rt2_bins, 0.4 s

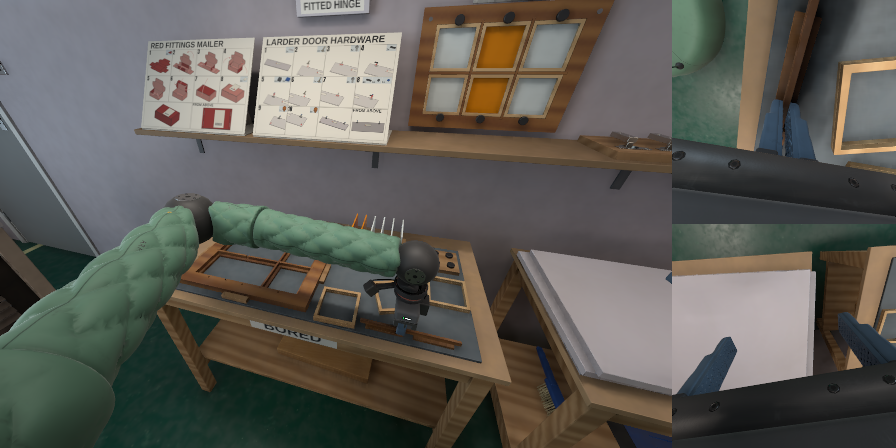R 485 -560 286, 0 0 -100, 0 100 0, 110. L 538 -112 31, 0 0 -100, 98 -18 0, 5. Base. Head 6 32. Camera 148 4 569, 84 9 -54, 10 -99 0

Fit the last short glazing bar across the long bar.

0 128 128 128 128 128 128 0 128 128 137 128 128 128 255 128 128 128 128 128
